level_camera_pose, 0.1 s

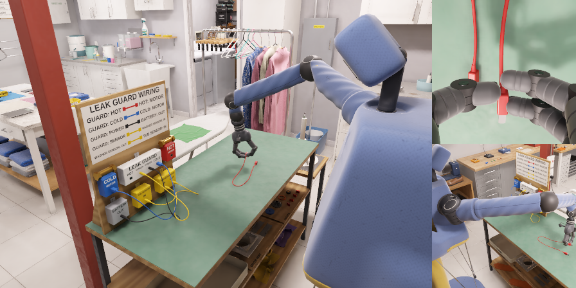R 157 789 1594, 22 98 2, -92 20 34, 2, tips 0 -15 159, 15 6 160, -15 13 160. Base. Camera 843, -1 40 91, 100 2 0
R539697648522598502408520534002t500500500i500500500m500500500 B500500500

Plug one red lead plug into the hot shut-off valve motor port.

R535693642508599506403507525000t500521486i500483490m500484492
